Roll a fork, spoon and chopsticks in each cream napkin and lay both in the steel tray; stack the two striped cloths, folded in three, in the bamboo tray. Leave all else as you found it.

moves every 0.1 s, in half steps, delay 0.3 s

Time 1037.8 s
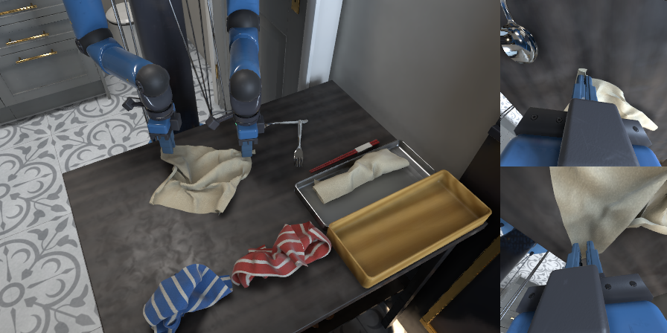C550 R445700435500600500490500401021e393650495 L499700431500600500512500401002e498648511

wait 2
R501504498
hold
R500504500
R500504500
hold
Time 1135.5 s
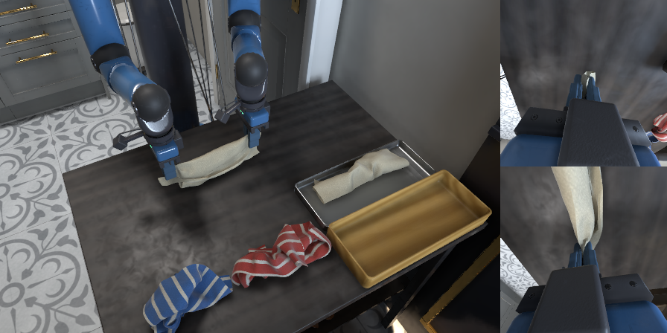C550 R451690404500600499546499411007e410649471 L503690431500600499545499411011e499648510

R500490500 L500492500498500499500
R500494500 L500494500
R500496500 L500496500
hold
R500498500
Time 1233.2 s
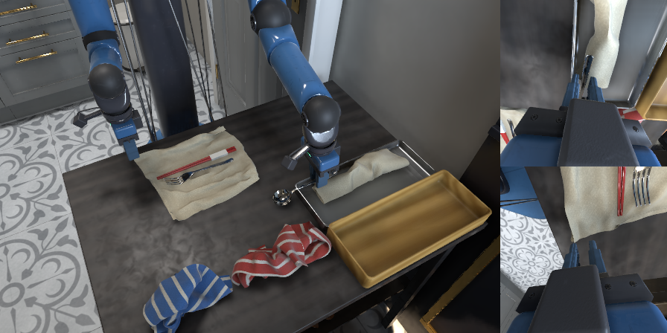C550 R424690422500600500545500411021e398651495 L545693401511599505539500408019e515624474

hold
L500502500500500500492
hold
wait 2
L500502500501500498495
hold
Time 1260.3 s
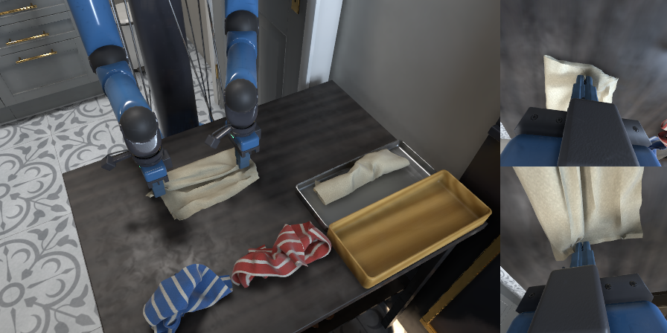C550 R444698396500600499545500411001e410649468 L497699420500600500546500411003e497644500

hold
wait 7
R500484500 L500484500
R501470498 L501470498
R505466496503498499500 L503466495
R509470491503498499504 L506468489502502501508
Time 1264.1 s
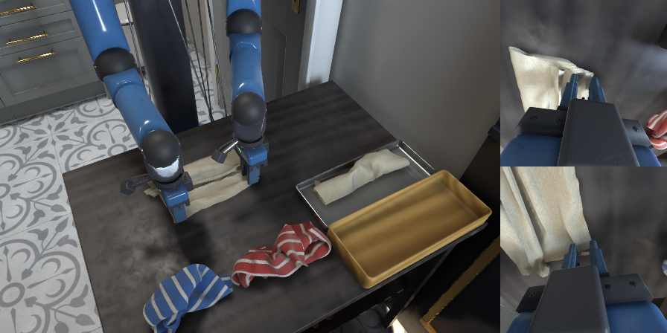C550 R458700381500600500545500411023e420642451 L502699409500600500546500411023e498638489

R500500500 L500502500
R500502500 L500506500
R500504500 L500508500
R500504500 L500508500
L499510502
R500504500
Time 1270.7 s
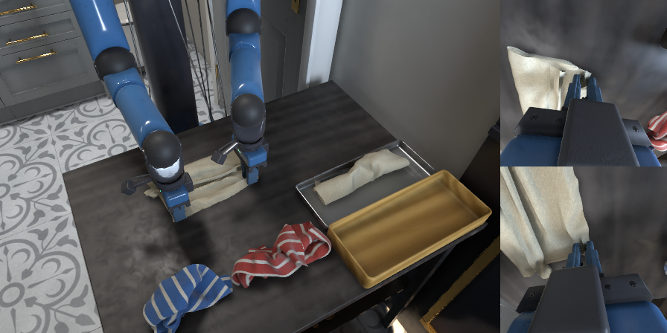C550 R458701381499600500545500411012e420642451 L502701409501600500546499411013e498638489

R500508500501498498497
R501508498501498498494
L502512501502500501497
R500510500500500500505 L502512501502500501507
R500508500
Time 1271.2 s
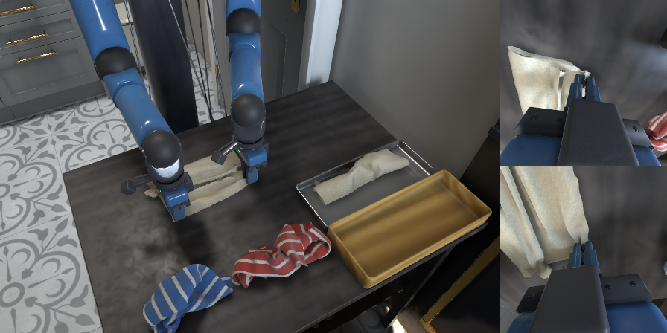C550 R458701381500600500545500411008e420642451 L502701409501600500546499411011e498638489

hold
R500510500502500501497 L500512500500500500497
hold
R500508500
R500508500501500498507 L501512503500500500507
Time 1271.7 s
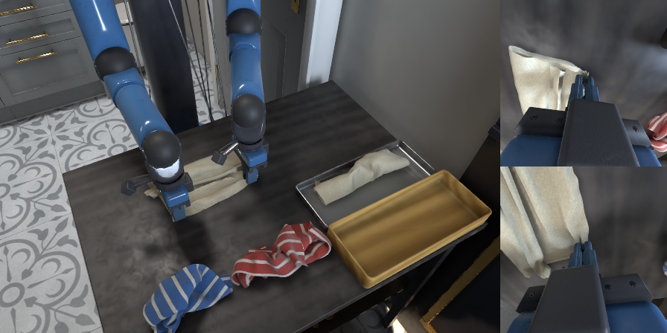C550 R458701381500600499545499411006e420642451 L502701409501600500546500411008e498638488

R500510500 L501512503500500500497
R500510500500500500497
hold
R500508500 L502512501502500501507
hold
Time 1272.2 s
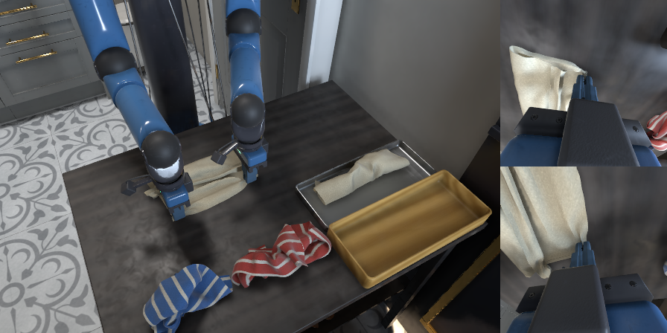C550 R458701381500600500545500411002e420642451 L502701409501600499546499411004e498638489

hold
hold
R500508500501500498507
hold
hold
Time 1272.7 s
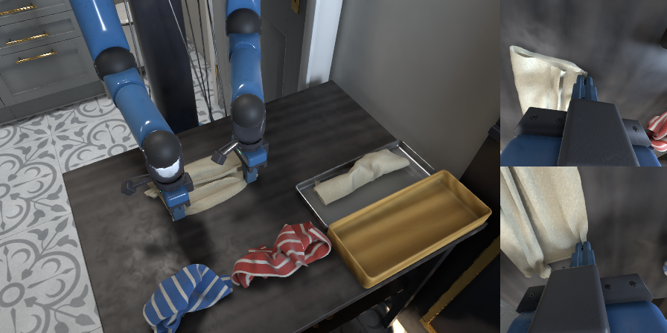C550 R458701381500600499545500411002e420642451 L502701409501600500546499411003e498638489

R499498502502500501500 L501502503501502503500
R498486504 L500492504
R498476504 L500482504
R497472505 L499474506
R495470509 L497474510
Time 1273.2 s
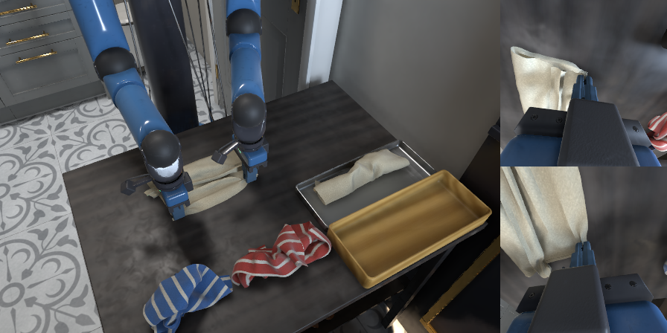C550 R458700381500600500545500411002e420642451 L502700409500600500545500411003e498638489

R493470510 L495474513
R492472512 L495476513
R490472515 L495478513
R488472519498500499500 L494480517498500499500
R485472524 L492480520
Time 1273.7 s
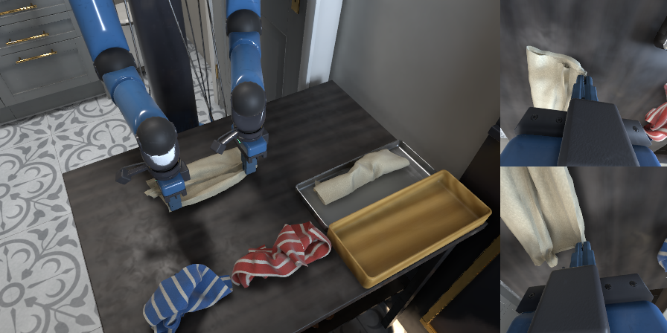C550 R457692383500600500545500411002e419643452 L501694412500600500545500411003e498639491

R484474528496500498500 L492482525496500498500
R483478529496500498500 L492484525496500498500
R481482533496500498500 L489488526496500498500
R480486535495500497500 L488490528496500498500
R479492536495500497500 L487496529496500498500
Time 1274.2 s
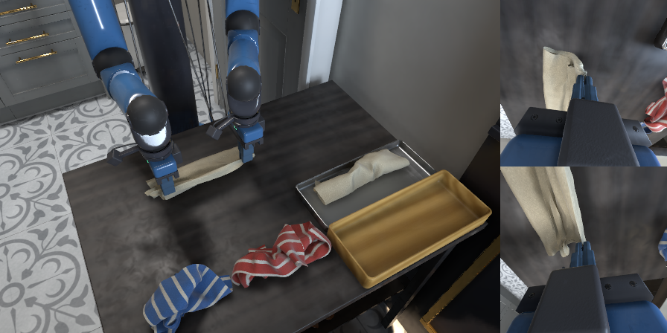C550 R453685389501600498545497411002e416645458 L499688417501600497545497411003e497642496

R478496538496500498500 L487498529
R477500540496500498500 L487500529498500499500
R479506541 L486506531
R480512539 L486510531
R479514536502500501500 L487510529
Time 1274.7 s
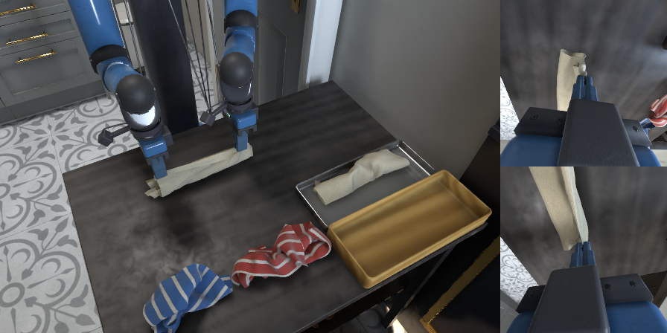C550 R447682399504600493545492411002e410649468 L496686425502600494545494411003e496646505

R481518533504500502500 L487514529503500499500
R484522530504500505500 L488516528504500500500
R485526528504500505500 L489518526504500502500
R487526525505500503500 L491518522504500502500
R489524521 L492518520504500502500
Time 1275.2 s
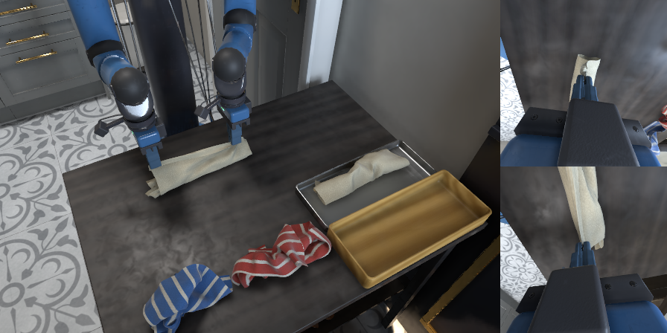C550 R442686409503600495545494411002e405651479 L492689433502600495545494411003e495648513

R489522517504500502500 L492518516504500502500
R491522513504500502500 L494516512504500502500
R494522511504500502500 L496516512
R494520511 L496516512504500500500
R495516509501500503500 L496514512
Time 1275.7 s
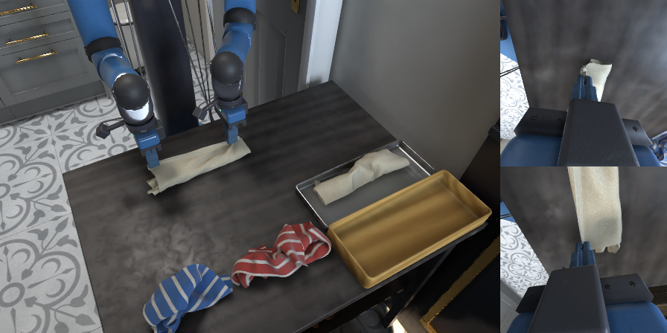C550 R439693415501600499545498411002e402651485 L489694438500600498545498411003e495649518

R495512506 L496508507502500501500
R498506504502500501500 L498504504
R499502502
hold
hold
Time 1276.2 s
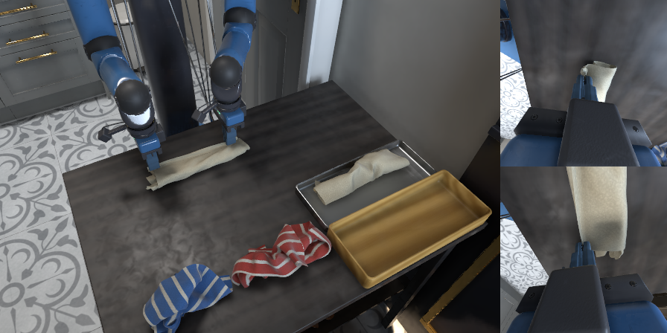C550 R438697417500600500545500411002e401651487 L488697440500600500545500411003e495650519

R501504498 L501504498
R501508498 L501508498
R502510496497500501500 L501510498
R502512496497500501510 L499510497499500497510
L498506499499500497509
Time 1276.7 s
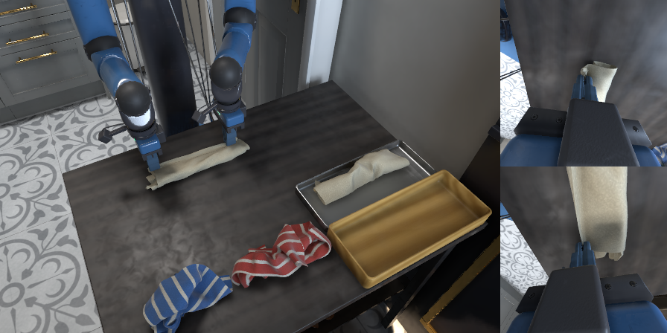C550 R438698417500600501545501411002e401651487 L488698440499600500545500411003e495649519

L500502500
hold
hold
L500500500
hold
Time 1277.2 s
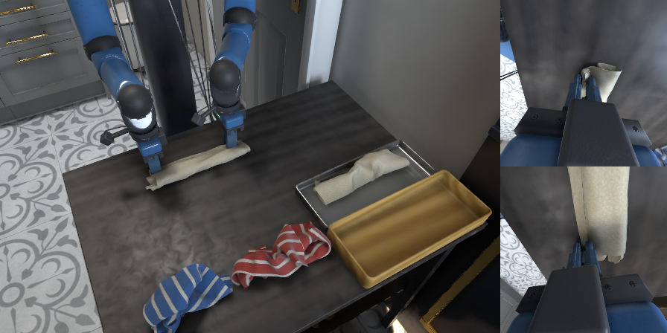C550 R438700417500600500545500411012e401651487 L488700440500600500545500411013e495649519

hold
hold
hold
hold
hold
hold
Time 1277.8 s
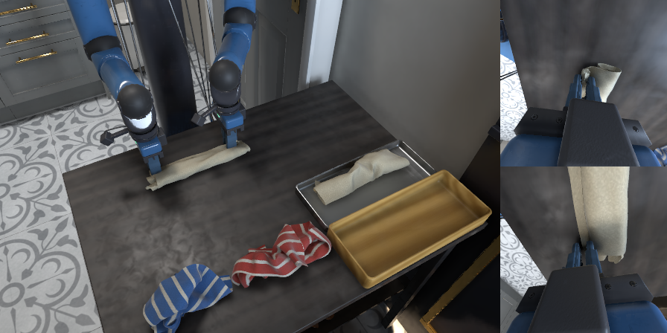C550 R438700417500600500545500411012e401651487 L488700440501600500545500411012e495650519

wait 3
R499490502 L500490500
R499480502 L500480500
R501476503501500498500 L499476502
R502476501 L499476502502498501500
R501478498 L502476501
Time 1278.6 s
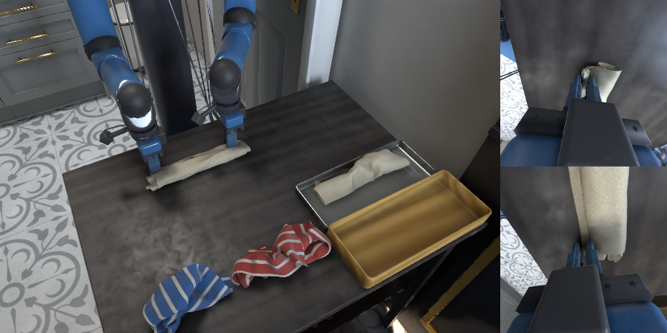C550 R438698417500600500545500411012e401651487 L488698440500600500545499411012e495650519

R500478496500500500516 L509476500500500500517
R502478488 L522478500
R506478480500500500533 L533478501502500501533
R507478477 L538478501
R507482479 L536482500500500500500
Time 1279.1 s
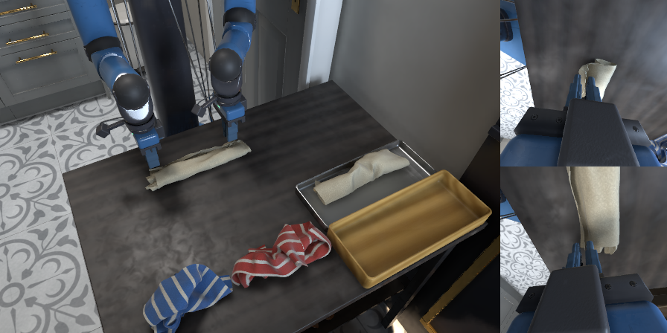C550 R438693417500600500545500411012e401651486 L488692440500600500546500411012e495649518

R506488485 L527488500
R502492492 L515494501
hold
L500498500
R500500500
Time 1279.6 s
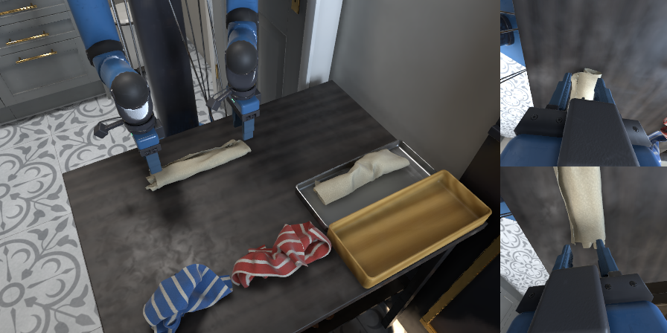C550 R440687411500600500545500411045e404651480 L498687440500600500546501411045e497649517

hold
R504500500500500500508 L498500499500500500508
R517502506503500495500 L494502495499500502500
R530502511506500488516 L487504491497500505516
R536504514507500486500 L483504489497500505500
R537504515507500486525 L484504487497500505508
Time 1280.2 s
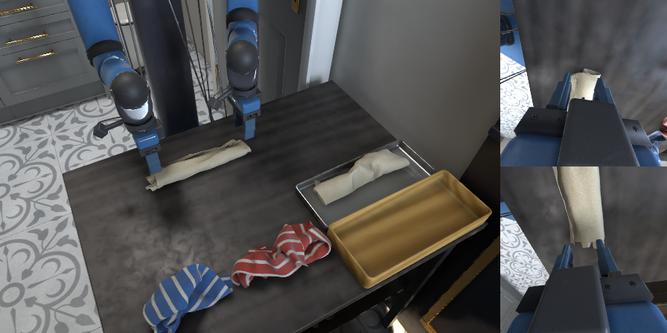C550 R440687411500600500545500411045e405651479 L498687440500600500546500411045e497649517

R537504515507500486500 L484504487497500505500
R538502513508500484508 L483504489495500504507
R537502515508500484500 L483504489495500504500
R537504515507500486508 L483504489497500505508
R536504514506500488500 L486504488
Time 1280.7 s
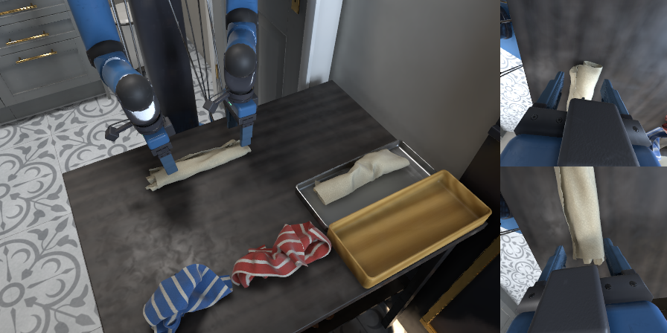C550 R450688414513599506545500411070e405651479 L494688437495600498546501411069e497649516

R530506511506500488500 L487506491498500504500
R520510508505500491500 L489512494
R512514506 L495514497
R507516504501500498500 L496516498
R504518502 L498518499
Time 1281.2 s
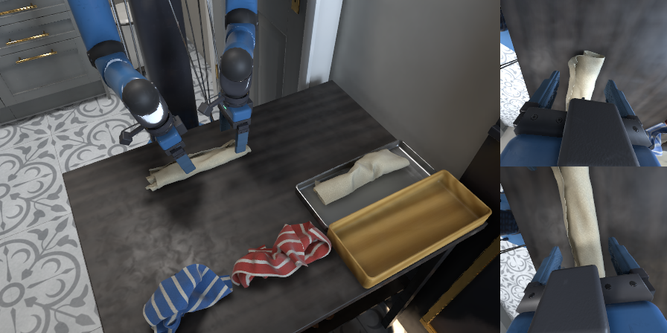C550 R459689418524596512545500411086e406651478 L490690434492600496546500411084e496649515

R504518502 L500518500
R504516502 L500516500
R501514503 L500514500
R500512500 L500512500
R500510500 L500512500
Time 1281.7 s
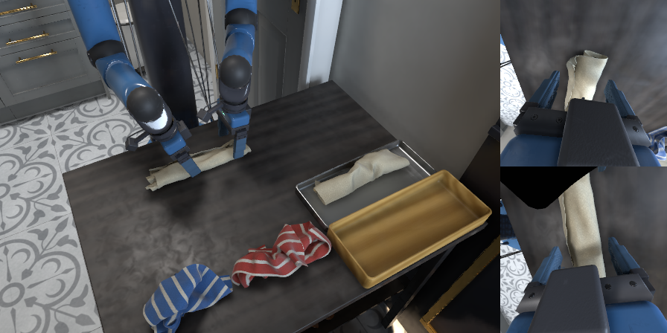C550 R462694419527595514545500411086e405651479 L489695433491599495546500411084e496649515

R500510500 L500512500
R500510500 L500510500
R500510500 L500508500
R500508500 L500508500
R500506500 L500508500
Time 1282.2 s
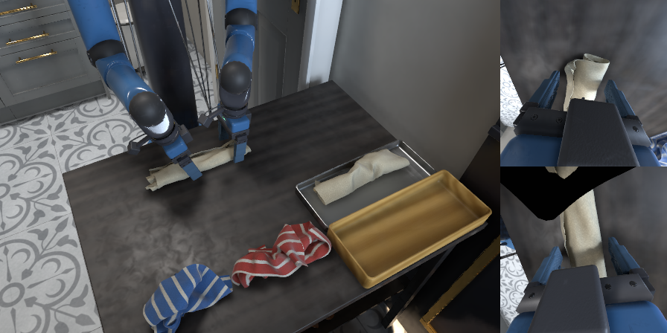C550 R462698419527595514545500411086e405651479 L489698433491599495546500411084e496649516

R500504500 L500506500
R500504500
hold
hold
R500502500500500500497 L500502500499500502497
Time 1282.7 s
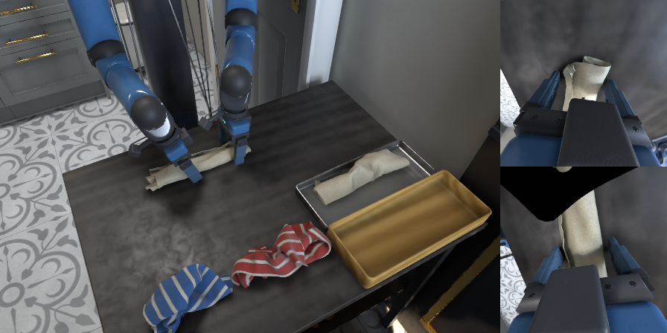C550 R462700419527595514545500411086e405651479 L489701433491599495546500411084e496649516

hold
hold
hold
hold
R500502500500500500497 L500502500500500500497
hold
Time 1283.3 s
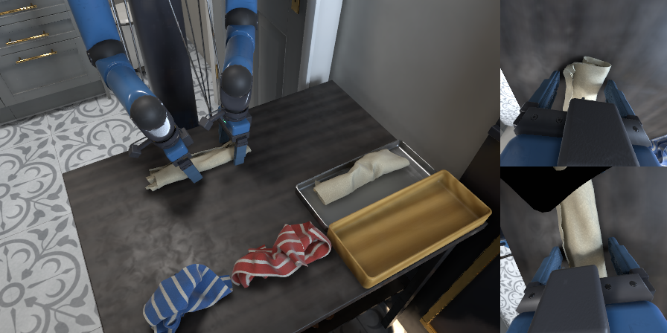C550 R462700419527595514545500411086e405651479 L489701433490599495546500411084e496649516

R500502500500500500497
hold
hold
R500502500500500500497 L500502500500502500497
hold
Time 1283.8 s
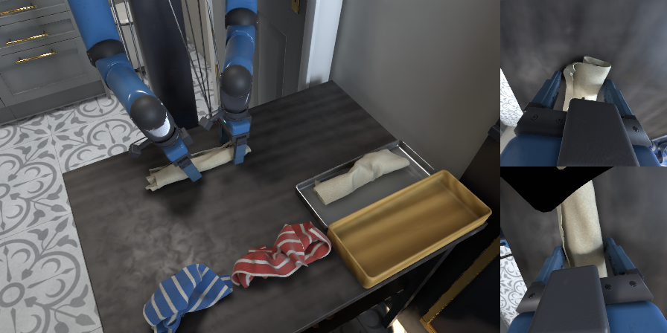C550 R462700419527595514545500411078e405651479 L489701433490599495546500411078e496649516

R500502500500500500497 L500502500500500500497
hold
R500502500500500500497 L500502500500500500497
hold
R500502500500500500497 L500502500500500500497
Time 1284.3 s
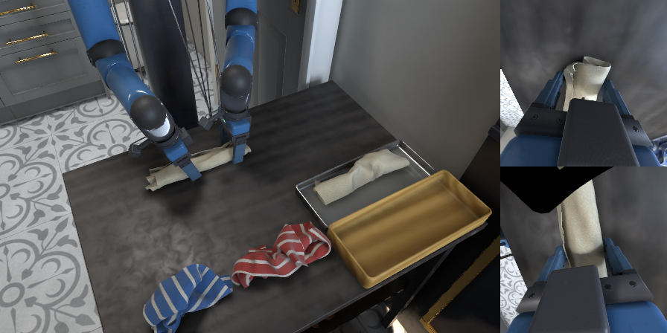C550 R462700419527595514545500411072e405651479 L489701433490599495545500411072e496649516

hold
R500502500500500500497 L500502500500500500497
hold
R501502498500500500497 L500502500500500500497
hold
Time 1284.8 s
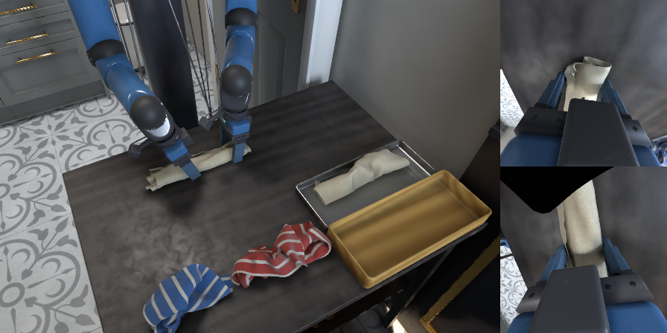C550 R462700419527595514545500411067e405651479 L489701433490599495545500411067e496649516

R500502500500500500497 L501502498500500500497
hold
hold
hold
R500502500500500500497 L500502500500500500497
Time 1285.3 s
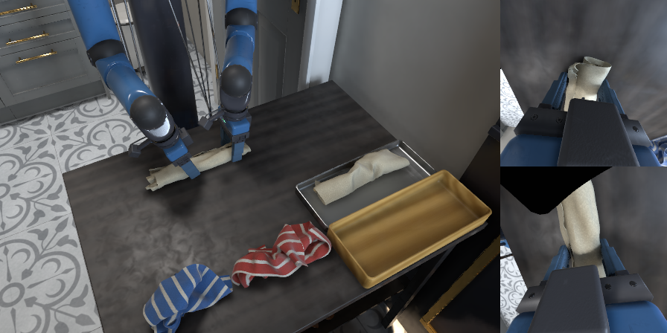C550 R462700419527595514545500411058e405651479 L489701434490599495545500411058e496649516

hold
R501502498500500500497 L500502500500500500497
hold
L498502499500500500497
hold
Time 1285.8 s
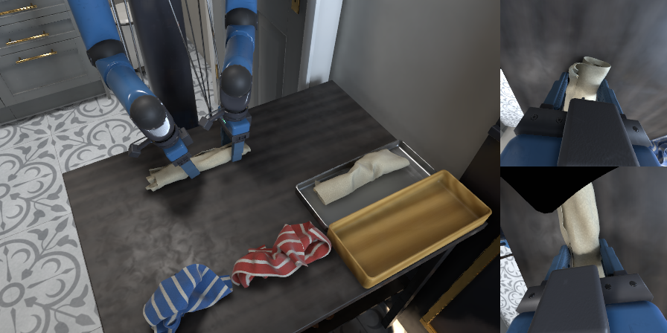C550 R462700419527595514545500411053e405651479 L489701434491599495546500411053e496649516

hold
R500502500500500500497 L500502500500500500497
hold
R500502500500500500497 L501502498500500500497
hold
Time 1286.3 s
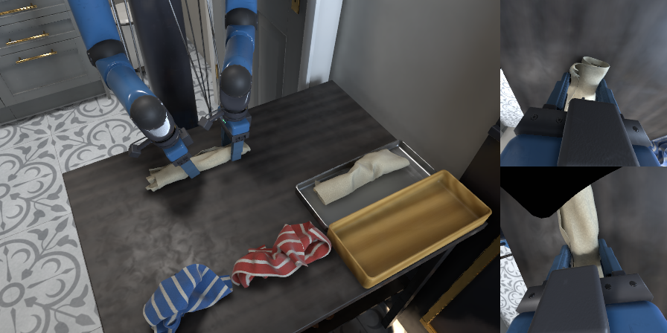C550 R462700419527595514545500411050e405651479 L489701434491599495546500411047e496649516

R500502500500500500497
hold
hold
R500502500500500500497 L500502500499500502497
hold
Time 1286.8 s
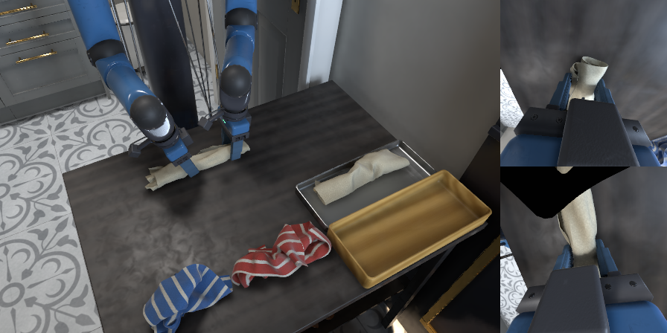C550 R462700419527595514545500411044e405651479 L489701433491599495546500411044e496649516

R500502500500500500497 L500502500500500500497
hold
R501502498500500500497 L500502500500500500497
hold
hold
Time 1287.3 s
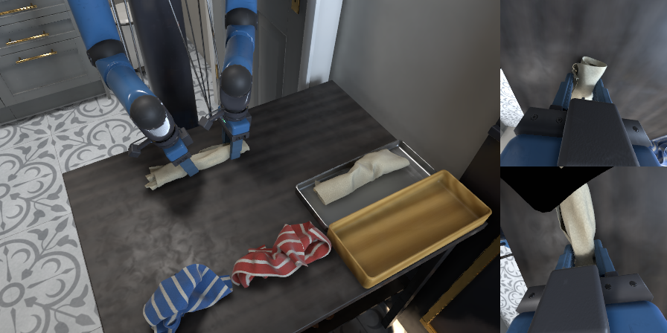C550 R462700419527595514545500411039e405651479 L489701434491599495546500411038e496649516

hold
R501502498500500500497 L501502498500500500497
hold
R500502500500500500497 L500502500500500500497
hold
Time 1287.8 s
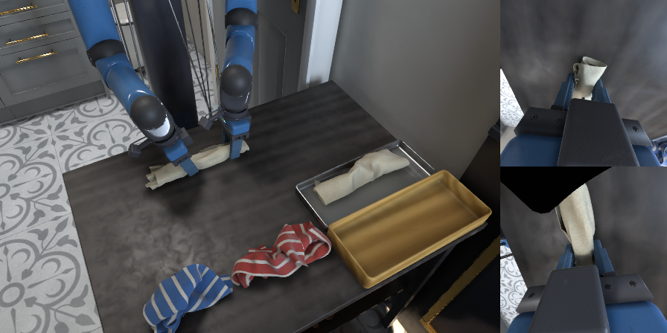C550 R462700419527595514545500411034e405651479 L489701434490599495546500411033e496649516

R500502500500500500497 L501502498500500500497
hold
hold
hold
hold
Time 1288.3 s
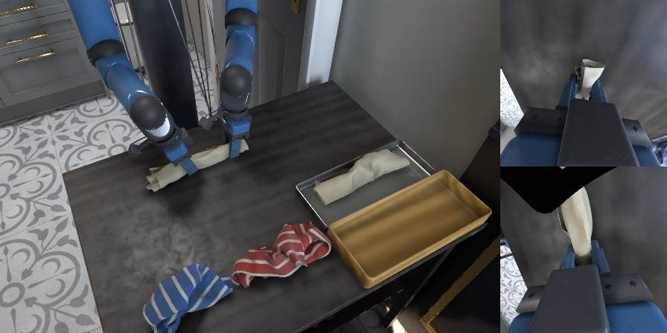C550 R462700419527595514545500411028e405651479 L489701433491599495546500411026e496649516

hold
R500500500 L500500500
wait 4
R500500500500500500497 L500500500500500500497
hold
hold
R501500498500500500497
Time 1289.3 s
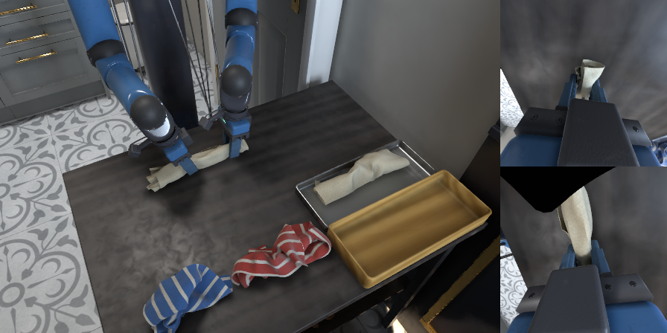C550 R462700419527595514545500411028e405651479 L489701433491599495546500411026e496649516

L500500500500500500497
R500500500500500500497
L500500500500500500497
R500500500500500500497
R500500500500500500497 L500500500500500500497
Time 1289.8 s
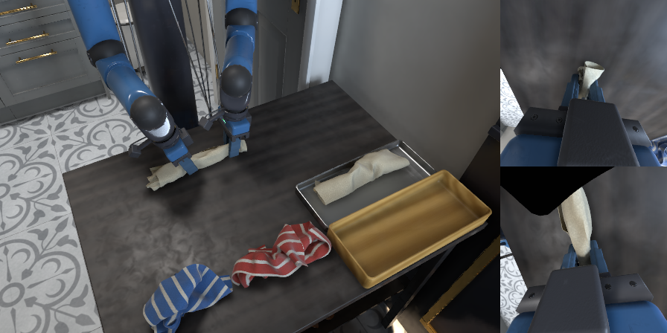C550 R462700419527595514546500411025e405651479 L489701433491599495546500411021e496649516

R500502500500500500497
R498502499500500500497 L500500500500500500497
R498502499500500500497
R498502499500502500497 L500500500500500500497
R500502500500502500497
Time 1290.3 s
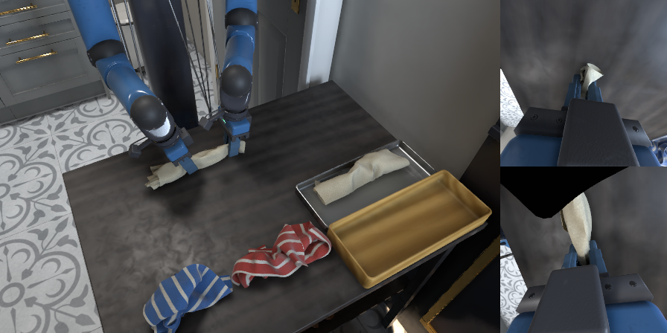C550 R462700419527595514546500411022e405651479 L489701433490599495546500411015e496649516

L500500500500500500497
R498502499500500500497
R498502499500500500497
R498502499499502502497
R500500500499502502497
